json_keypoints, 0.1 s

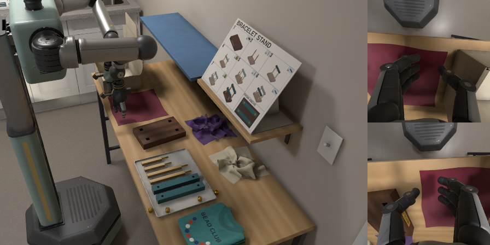R 354 -15 66, 1 -1 -100, -3 100 -1, 38, tips 0 -29 145, 23 27 147, 0 27 147, -23 27 147. L 354 190 64, 0 0 -100, 0 100 0, 37, tips 0 28 145, 23 -26 147, 0 -26 147, -23 -26 147. Base. Camera 67 -1433 1113, 32 72 -61, 92 -39 3
{"right": {"points": [352.2, -13.0, 186.5, 354.5, -43.6, 66.9, 353.0, 14.3, 66.1], "thumb": [0.0, -28.5, 145.1], "index": [23.0, 27.0, 146.6], "middle": [0.0, 27.0, 146.6], "ring": [-23.0, 27.0, 146.6]}, "left": {"points": [353.0, 190.2, 184.5, 353.6, 218.8, 64.5, 353.4, 161.9, 64.4], "thumb": [0.0, 28.2, 144.6], "index": [23.0, -26.4, 146.8], "middle": [0.0, -26.4, 146.8], "ring": [-23.0, -26.4, 146.8]}, "base": [0.0, 0.0, 0.000]}

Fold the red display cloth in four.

{"right": {"points": [351.9, -11.8, 185.8, 354.2, -42.6, 66.2, 352.7, 15.9, 65.4], "index": [23.0, 27.4, 146.6], "middle": [0.0, 27.4, 146.6], "ring": [-23.0, 27.4, 146.6]}, "left": {"points": [353.1, 190.5, 183.7, 353.7, 219.4, 63.7, 353.5, 162.0, 63.6], "thumb": [0.0, 27.7, 144.5], "index": [23.0, -26.8, 146.9], "middle": [0.0, -26.8, 146.9], "ring": [-23.0, -26.8, 146.9]}}
